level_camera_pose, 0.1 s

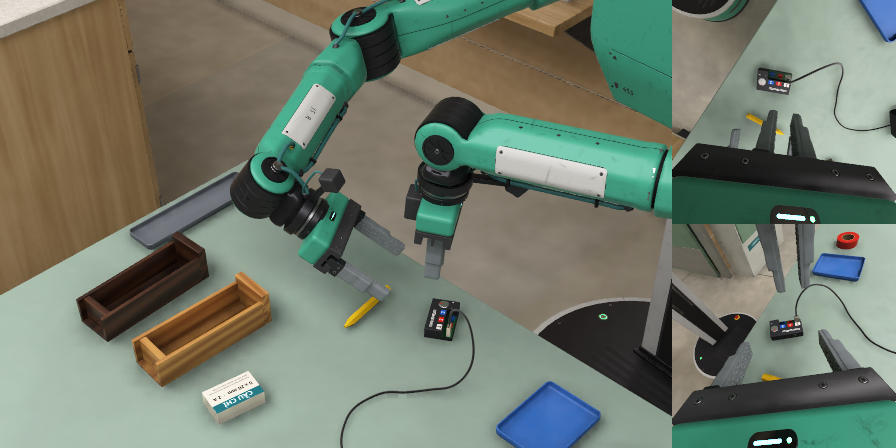R 34 942 1089, 80 56 -21, -26 0 -97, 87. L 96 901 1049, -7 100 1, -26 0 -97, 18. Camera 1032, -2 62 78, 100 4 0
R508735522580556479474500403087 L524725512493600501474500403018

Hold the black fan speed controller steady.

done
